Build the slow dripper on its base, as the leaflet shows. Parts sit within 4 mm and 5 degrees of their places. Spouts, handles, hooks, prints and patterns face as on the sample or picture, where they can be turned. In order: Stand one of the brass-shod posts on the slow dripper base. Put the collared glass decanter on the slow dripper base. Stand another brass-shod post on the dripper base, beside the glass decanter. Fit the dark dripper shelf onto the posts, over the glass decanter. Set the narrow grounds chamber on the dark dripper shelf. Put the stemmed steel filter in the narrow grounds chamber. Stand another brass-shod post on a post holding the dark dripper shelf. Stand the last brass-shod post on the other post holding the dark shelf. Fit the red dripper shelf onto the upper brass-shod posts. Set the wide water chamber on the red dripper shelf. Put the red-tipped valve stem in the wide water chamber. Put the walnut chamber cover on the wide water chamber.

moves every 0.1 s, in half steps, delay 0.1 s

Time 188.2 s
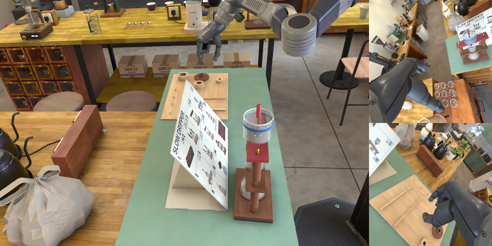C537 R511629521500600500401500483019t515523624i515571625m507544574r490540566l479539559e569588464 L595566345500600500597500523096t515512623i521394624m504394625r487393622l472396602e677563328

R487546597500504500500e465514577
R487548597499506501500e471514577
R487552594501506501500e478516579
R490554589501506501500e485518577
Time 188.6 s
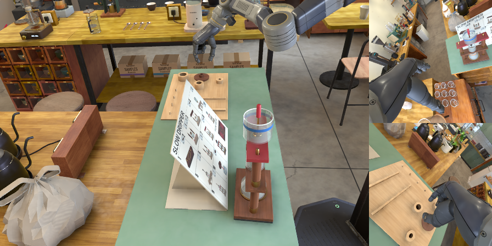C537 R508639542500600500401500486019t515523624i515571625m507544574r490540566l479539559e562591482 L595566345500600500597500523096t515512623i521394624m504394625r487393622l472396602e677563328

R491558575e492518568
R494558558501504501500e497520555
R498546532e502516531
R500530511
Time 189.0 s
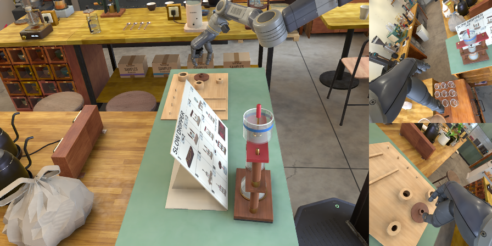C537 R506651556500600500401500489019t515523624i515571625m507544574r490540566l479539559e561594493 L595566345500600500597500523096t515512623i521394624m504394625r487393622l472396602e677563328

R501516501
R501508499
R500504500
hold
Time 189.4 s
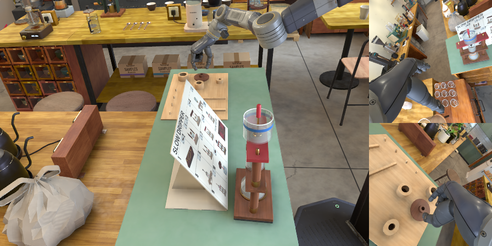C537 R505656557499600500401499490019t515523624i515571625m507544574r490540566l479539559e562596495 L595566345500600500597500523096t515512623i521394624m504394625r487393622l472396602e677563328

hold
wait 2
R503498500
R504498499
R503498497
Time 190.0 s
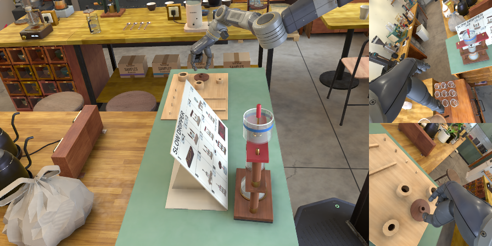C537 R506656557499600501401499490019t515523624i515571625m507544574r490540566l479539559e562596494 L595566345500600500597500523096t515512623i521394624m504394625r487393622l472396602e677563328

hold
hold
hold
R503516503
